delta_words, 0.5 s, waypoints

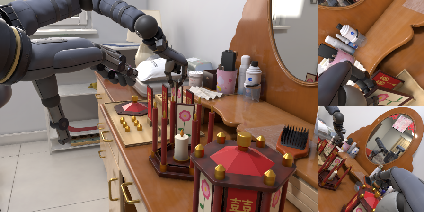R -94 140 413, 31 86 40, 53 -50 68, 96, tips 15 -12 123, 21 106 124, 4 106 125, -13 107 122, -28 104 102. L 57 274 1034, -4 98 17, -96 1 -28, 1, tips 15 -38 124, 24 -54 125, 6 -55 125, -10 -40 59, -21 -40 53. Base. Camera 462, 0 32 95, 100 -1 0

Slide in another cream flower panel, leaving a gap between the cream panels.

R right 0t500500500 L right 13 up 102 near 55 cw 18 tipright 1 close 1t502485495i498507498m500506497r500498497l500499499 B500500500
